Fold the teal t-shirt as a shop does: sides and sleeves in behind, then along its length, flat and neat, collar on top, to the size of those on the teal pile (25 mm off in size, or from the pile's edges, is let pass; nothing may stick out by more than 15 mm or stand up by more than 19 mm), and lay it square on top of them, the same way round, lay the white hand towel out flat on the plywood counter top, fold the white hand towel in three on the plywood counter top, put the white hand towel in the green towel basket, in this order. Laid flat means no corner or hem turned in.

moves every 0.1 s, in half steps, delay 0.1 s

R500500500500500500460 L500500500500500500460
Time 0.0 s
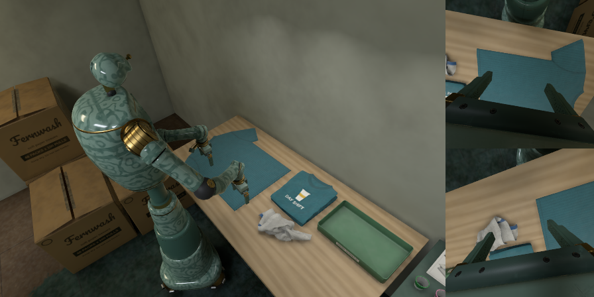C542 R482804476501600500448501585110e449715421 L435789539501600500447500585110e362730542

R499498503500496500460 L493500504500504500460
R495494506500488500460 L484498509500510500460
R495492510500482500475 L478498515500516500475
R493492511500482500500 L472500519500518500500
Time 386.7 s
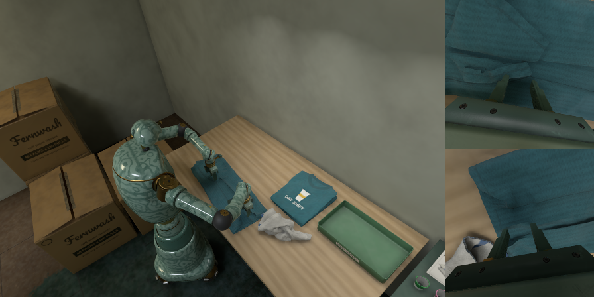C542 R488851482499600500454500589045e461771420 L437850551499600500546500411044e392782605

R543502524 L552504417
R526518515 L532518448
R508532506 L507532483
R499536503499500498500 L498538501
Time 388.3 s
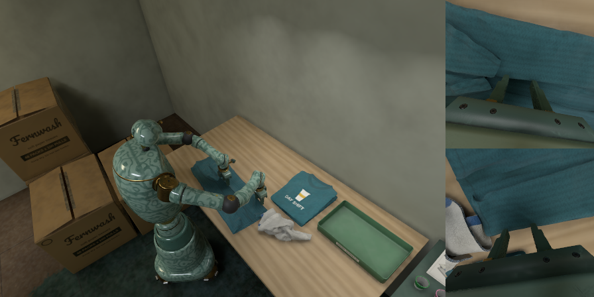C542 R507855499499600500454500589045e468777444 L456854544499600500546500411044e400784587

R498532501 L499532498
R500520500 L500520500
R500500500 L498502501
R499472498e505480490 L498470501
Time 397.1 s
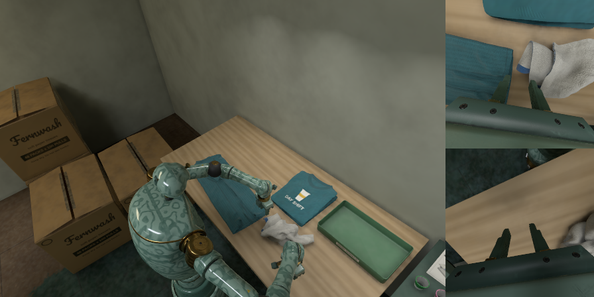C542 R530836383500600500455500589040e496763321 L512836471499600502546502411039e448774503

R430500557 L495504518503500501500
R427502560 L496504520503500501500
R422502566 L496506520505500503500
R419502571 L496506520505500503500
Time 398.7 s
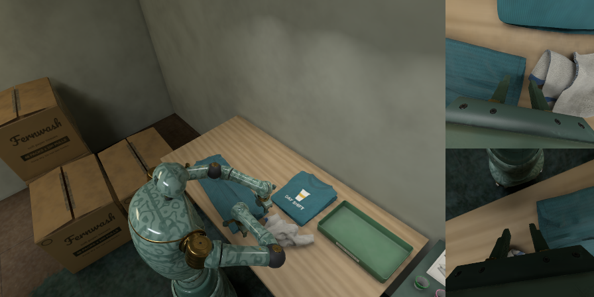C542 R476843445497600506454494589040e512781379 L510844479495600509547510412039e448777502

R471514547504500501500 L500508500
R473512542505500503500 L500508500
R477510534 L500506500
R481510527503500501500 L499504498
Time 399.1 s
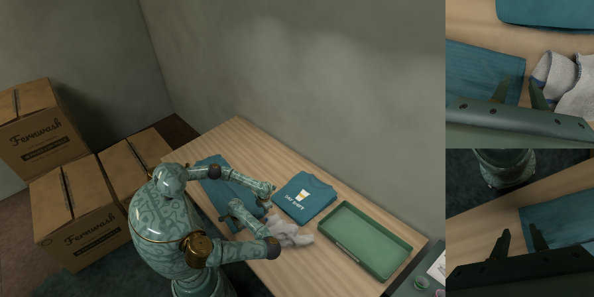C542 R471846454496600508454491588040e509784388 L511846479495600508546510412039e448778501

R488506516 L498502501
hold
hold
hold
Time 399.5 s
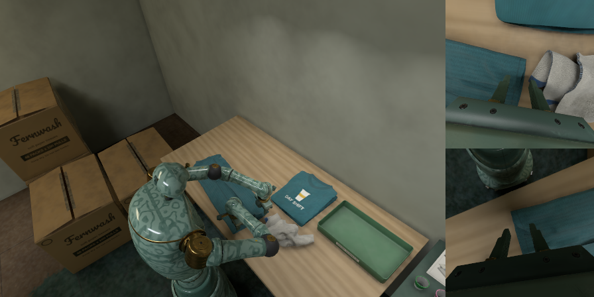C542 R469847456495600508454490588040e509785390 L511846479495600508547510412039e448778502

hold
R500510500 L500512500
R499524498 L501524502
R499530498e489528491 L499530503502502499500
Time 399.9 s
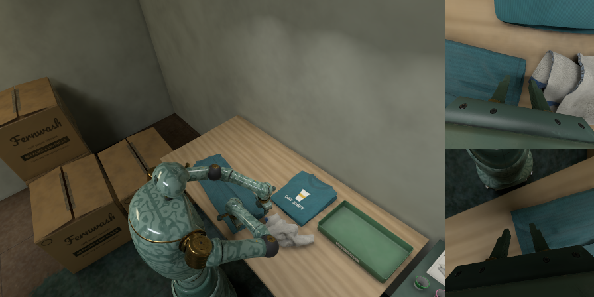C542 R469850456495600508454490588040e508787390 L511849479495600508547510412039e447780500

R497532499502500499500e489530491 L499530503
R498532501 L501530502
R500528500 L501528502
R498522501 L500522500
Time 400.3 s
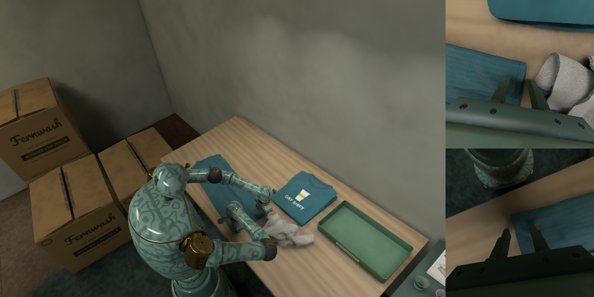C542 R469857456496599509454490588040e506792389 L511856480495599509546510412039e447783498

R497516499 L497516499
R499512498 L500512500
R500508500 L500508500
hold
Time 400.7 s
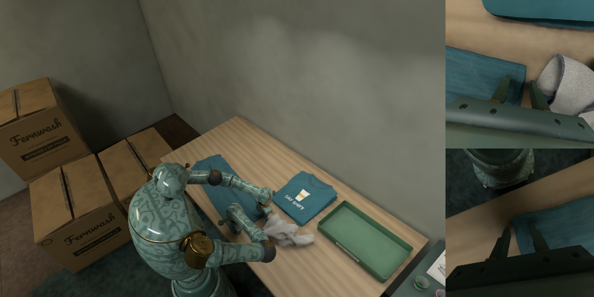C542 R469860456496599509454490588040e505794388 L511859480495599509546510412039e447784496

hold
hold
R500502500501498502500
hold
R500502500500500500497 L500502500500500500497
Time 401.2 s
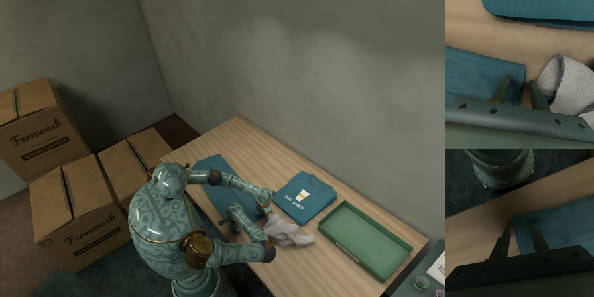C542 R469860456495599509453490588040e505794388 L511859480496599509546510412039e447785496

R500502500500500500497
R498502501500500500497 L498502501500500500497
hold
R500502500500500500497 L498502501500500500497
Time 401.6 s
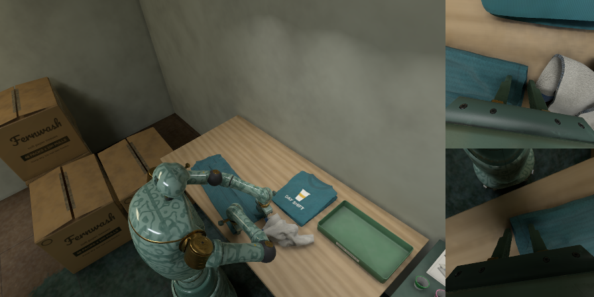C542 R469860456495600509454490588035e505794388 L511859480496599509546510412033e447785496

hold
R500502500500500500497 L500502500500500500497
hold
R500502500500500500497 L500502500500500500497
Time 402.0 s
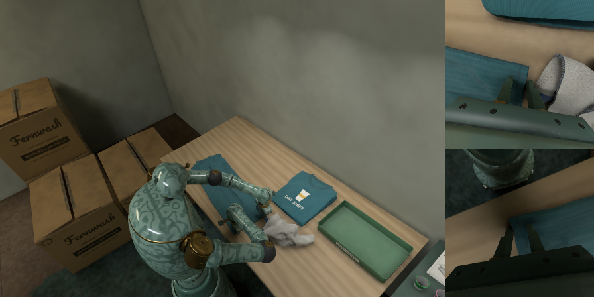C542 R469860456495599509454490588030e505794388 L511859480496599509546510412028e447785496

hold
R500502500500500500497 L499502498500500500497
hold
R501502497500500500497 L500502500500500500497
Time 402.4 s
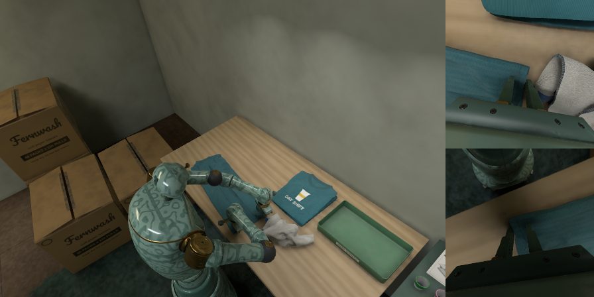C542 R469860457495599510454489588025e505794388 L511859480496599510546511412023e447785496

hold
R499502498500500500497 L498502501498500501497
hold
R500502500497500499497 L500502500500500500497
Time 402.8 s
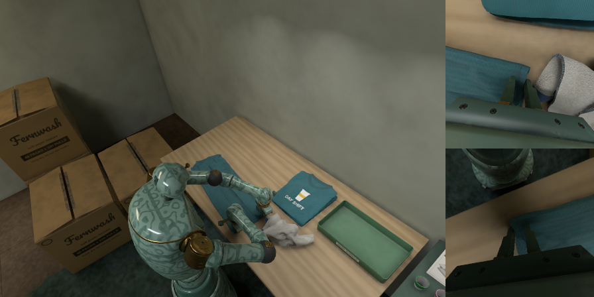C542 R469860456495599510454489588021e505794388 L511859480495599509546510412020e447785496

hold
R501502497500500500497 L498502501500500500497
hold
R502502499500500500497 L498502501500500500497
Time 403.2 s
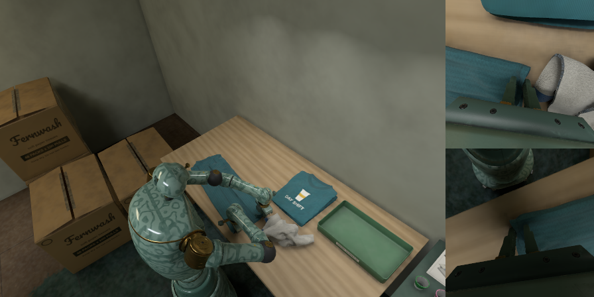C542 R469860456495599510454489588017e505794388 L511859479496599510546510412016e447785496

R500502500
R500502500497500499497 L501504502500500500497
hold
R502504499500500500497 L499502503500500500497
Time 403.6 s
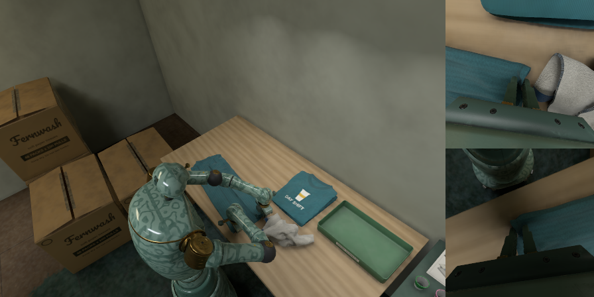C542 R469860456495599509454490588013e505794388 L511859479496599510546510412013e447785496

hold
R501502497500500500497 L499504503500500500497
hold
R500504500498500501497 L500504500500500500497
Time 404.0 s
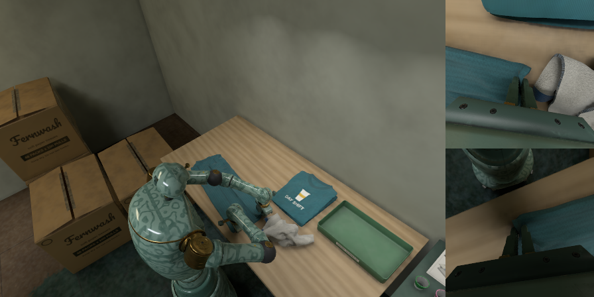C542 R469859456495599510454489588009e505794388 L511859480496599510546511412007e447785496

hold
hold
R500504500 L498504501
R501504502502500499500 L499504503501500502500
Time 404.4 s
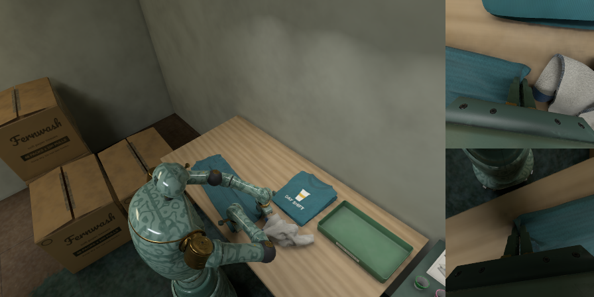C542 R469859456495599509454489588005e505794388 L511859480496599510546511412004e447785496

R499504503 L499504503501500502506
R499504503503500501500 L497504503503500501500
R497504505 L497504505503500501500
R497504505503500501500 L497504505503498503500
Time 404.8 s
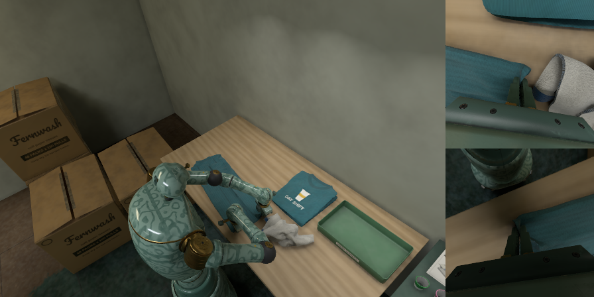C542 R469859457494599511454488588005e505794388 L511859480495599511545512412005e447784495

R497504503505500503500 L496504508
R499504503 L495504506503500501500
R497504503503500501500 L497504505504500501500
R497504503 L497504505503500503500
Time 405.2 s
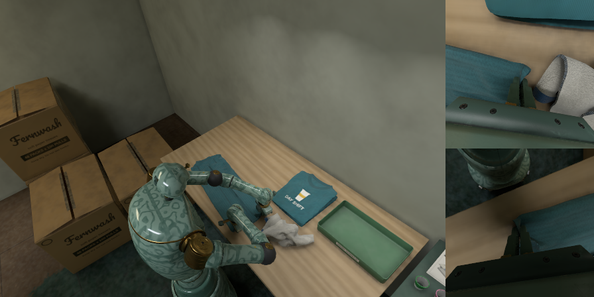C542 R469860458493599514454485588005e504795387 L510859481494599513546515412005e447784495

R497502503 L496504508
R497502505
L495504506
R497502503 L495502506
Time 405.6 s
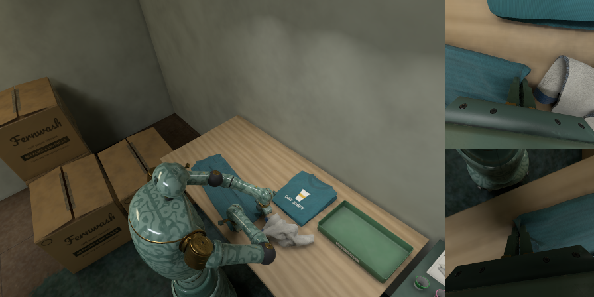C542 R468859458493599514454484588005e504795387 L510859481493599514546515412005e447784494

R497502503 L497502505
R497502505 L497502505
R497502503 L495502506
R497502503
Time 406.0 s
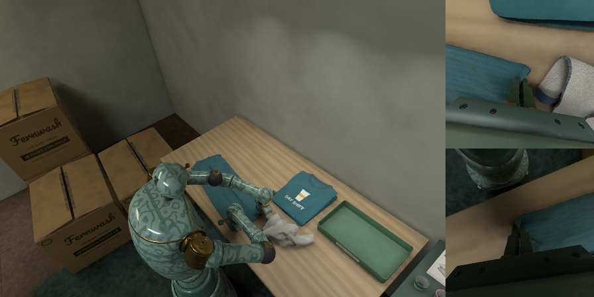C542 R468859459493599514454484588005e504795388 L509859482493599514545516412005e447784496

R497502503 L497502505
R497502503 L497502505
R497502503 L497502505
L497502505
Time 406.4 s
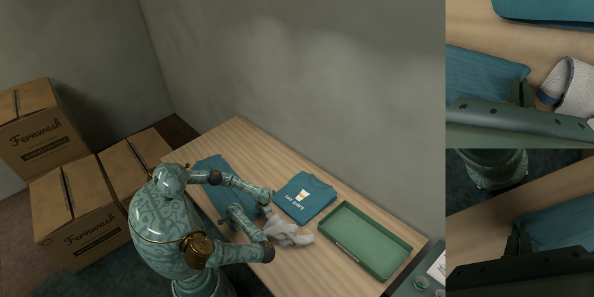C542 R468859460493599514454484588005e504795389 L509859483493599514545516412005e447784496

R499502503
hold
R498500501
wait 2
R497492503 L495492506
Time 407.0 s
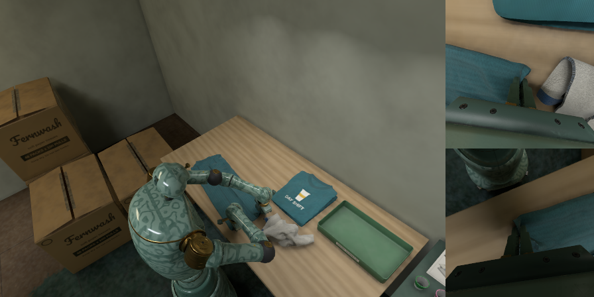C542 R467859460493599514454484588005e504795389 L509859483493599514545516412005e447784497

R495482506 L494482508499500498500
R496472508497498499500 L494472508
R495466510 L494468508497500499500e499480530
R494466508497500499500 L497466509
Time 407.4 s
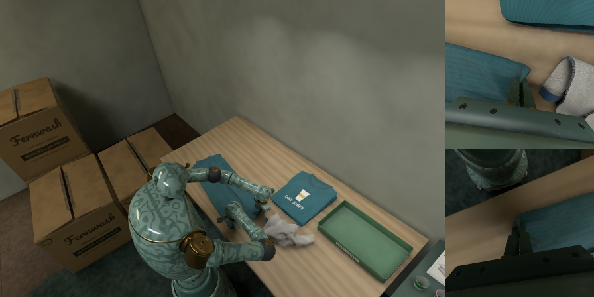C542 R467855461493599513453485587005e505792392 L508854485494599513546515412005e446782503

R496468508 L495466510498500501500
R496470508497500499500 L495470506497500499500
R496476508 L495476506497500499500
R497486503498500501500 L497486503
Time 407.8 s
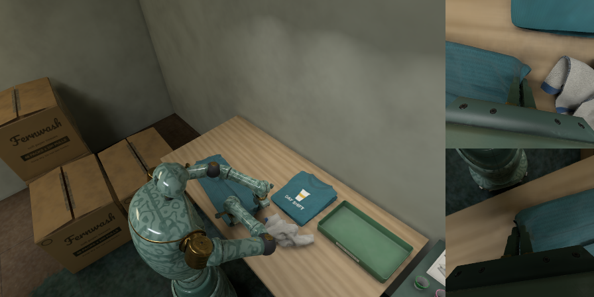C542 R466848463494599511453487588005e506788396 L507848486495599512546513412005e445778509

hold
hold
hold
hold
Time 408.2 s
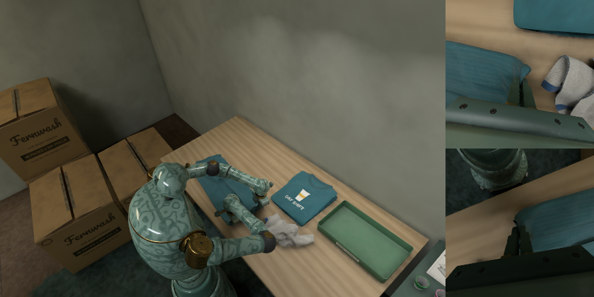C542 R466847463494599511454488588005e506787396 L507847487495599511546512412005e445778509

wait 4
R496484508499500498497 L495482506498500501500
R490466516497500497500 L491466513496500499500
R486450523495500497500 L489452520493498498500
R485444526493500498505 L487444525493498498500
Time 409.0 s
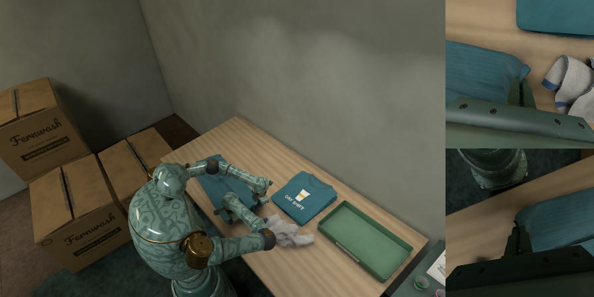C542 R464842465496599509453490588004e506782402 L506842489495599509546510412005e443775514

R485436526492500496500 L485436526493500498500
R484434528492500496500 L485436526493500498500
R484436528492500496500e488448548 L487436525493498498500
R485442526492500496500 L486442523493498498500
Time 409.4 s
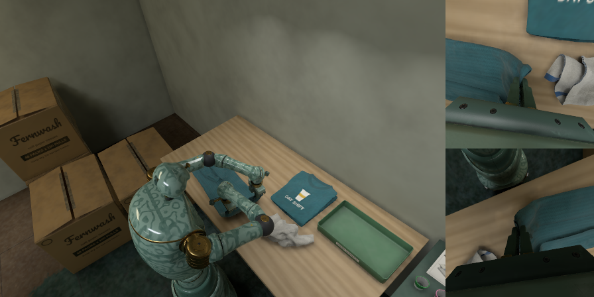C542 R461828472498600504453496588004e504770413 L503828494498600504546504412005e438768524

R488450521495500497500 L489450518495500497500
R490460516497500499500 L492460515495500497500
R494478508497500499500 L496476508
hold
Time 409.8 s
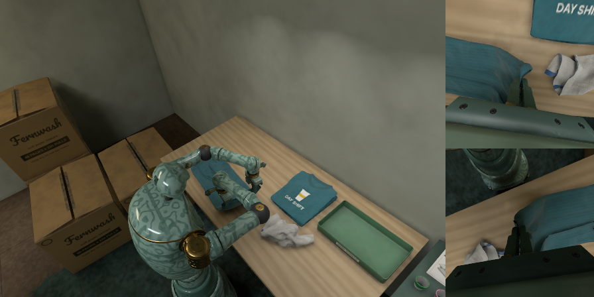C542 R459818476500600501453499588004e502762419 L501818498500600500547500412005e435764529

R500500500
hold
L497500499
hold
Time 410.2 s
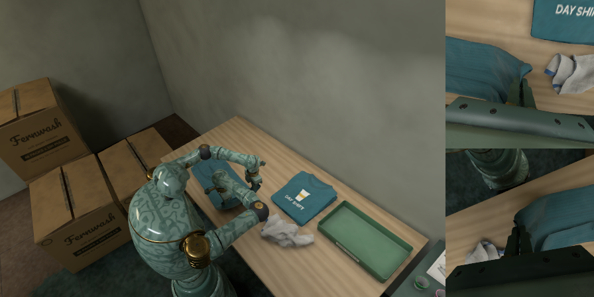C542 R459818476500600500453500588004e502762419 L501817498500600500547500412005e435764529

hold
hold
B500504500
B501511500
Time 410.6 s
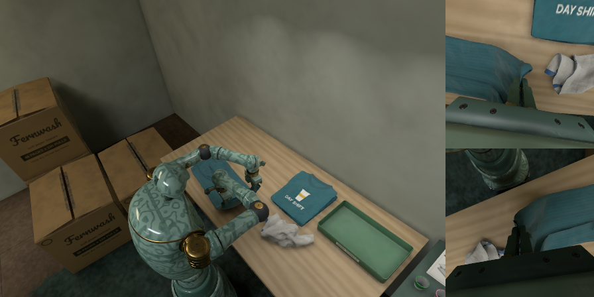C542 R459818476500600500453500588004e502762419 L501818499500600500547500412005e435764530

B501519500
B501525500
B501531500
B502538500
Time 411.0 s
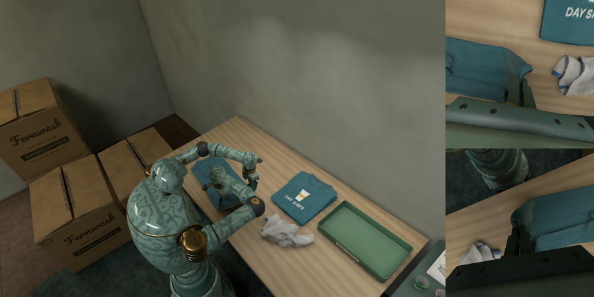C542 R453818486500600500453500588004e497762429 L496818508500600500547500412005e430764539

B502543500
B503548500
B503552501
B503555501
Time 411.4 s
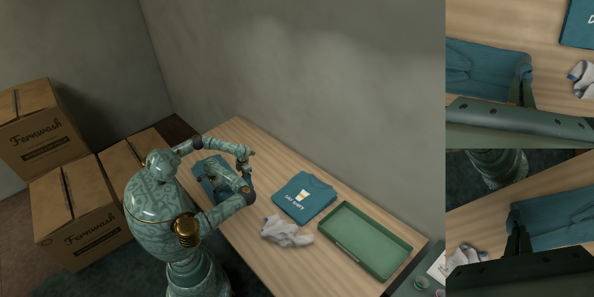C542 R444818505500600500453500588004e487762448 L486818527500600500547500412005e420764558

B503557500
B503560500
B503561500
R498498501 B503560500
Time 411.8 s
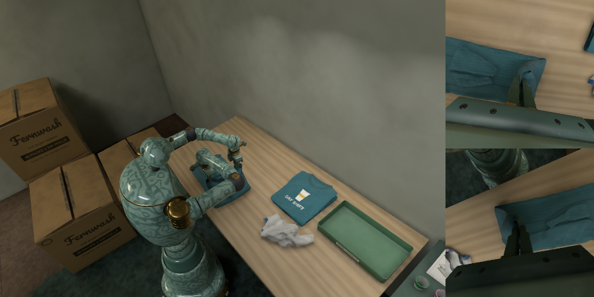C542 R431818528500600500453500588004e475762471 L474818550500600500547500412005e408764581

B503559500
B502556500
B502555500
B503551501
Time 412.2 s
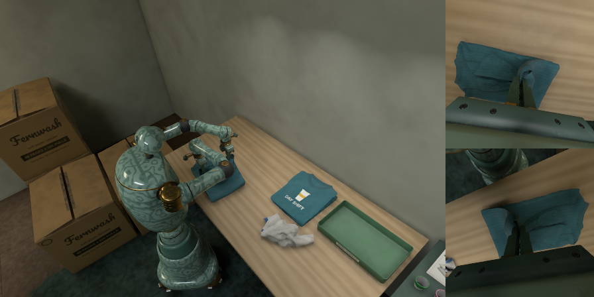C542 R419818550500600500453500588004e463761493 L462818573500600500547500412005e396764603

B503546501
B502541500
B501536500
B501529500
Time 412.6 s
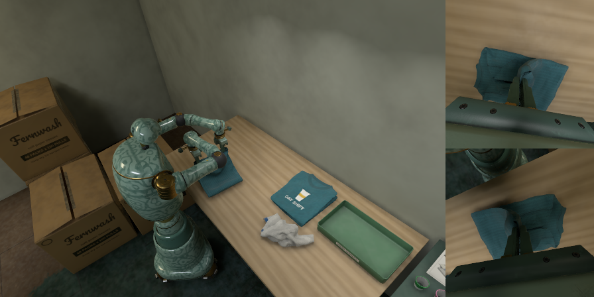C542 R411818567500600500453500588004e454761510 L453818590500600500547500412005e387764620

B501522500
B501516500
B501509500
hold
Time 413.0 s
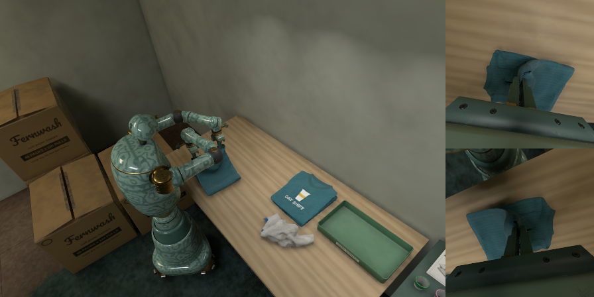C542 R407818574500600500453500588004e451761517 L449818596500600500547500412005e384764627

hold
hold
hold
hold
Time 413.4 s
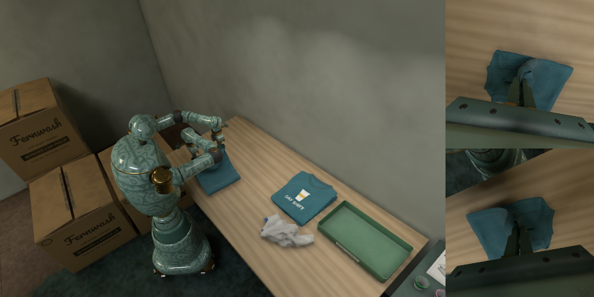C542 R407818574500600500453500588004e451761516 L449818596500600500547500412005e384764626

hold
hold
hold
hold
R493510511 L494510508
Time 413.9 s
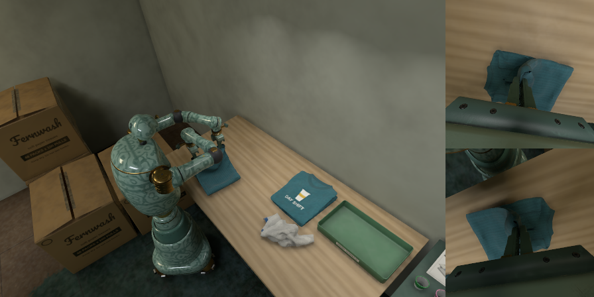C542 R407818574500600500453500588004e451761516 L449818596500600500547500412005e384764626

R488524521500502500500 L487524519500502500500
R482534529 L483534526
R481538533 L482538531500502500500
R480544536502502499500 L481544533
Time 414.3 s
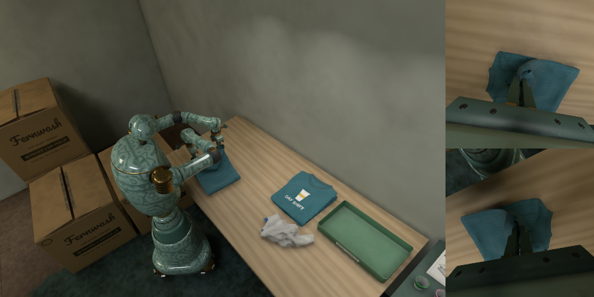C542 R404824579500600499454501589004e446766522 L447823600500600500546500411005e380769630

R478550536502504499500 L481550533500504500500
R478552536 L479552534
R478554536 L479554534
R480556536e458546519 L480556531502502499500
